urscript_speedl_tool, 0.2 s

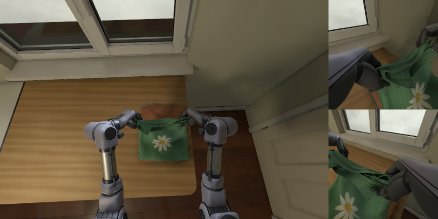R 85 692 203, -53 83 -16, -33 -3 94, 4, tips 15 34 125, 21 53 126, 5 53 126, -11 47 121, -28 48 110. L -112 691 194, 54 83 -12, -27 3 -96, 4, tips 14 -33 126, 21 -52 126, 5 -52 127, -11 -48 123, -28 -49 109. Base. Camera 894, 0 93 36, 100 0 0

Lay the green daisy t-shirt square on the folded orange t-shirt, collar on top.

speedl(in_tool([-0.046, 0.052, 0.033, 0.29, 0.01, 0.21]), a=5) # right
rq_move(255) # right
set_thumb([0.000, 0.000, 0.000]) # right
set_index([0.000, 0.000, 0.000]) # right
set_middle([0.000, 0.000, 0.000]) # right
set_ring([0.000, 0.000, 0.000]) # right
set_little([0.000, 0.000, 0.000]) # right
speedl(in_tool([-0.043, -0.054, 0.034, -0.30, 0.02, -0.24]), a=5) # left
rq_move(255) # left
set_thumb([0.000, 0.000, 0.000]) # left
set_index([0.000, 0.000, 0.000]) # left
set_middle([0.000, 0.000, 0.000]) # left
set_ring([0.000, 0.000, 0.000]) # left
set_little([0.000, 0.000, 0.000]) # left
set_base([0.000, 0.000, 0.00])
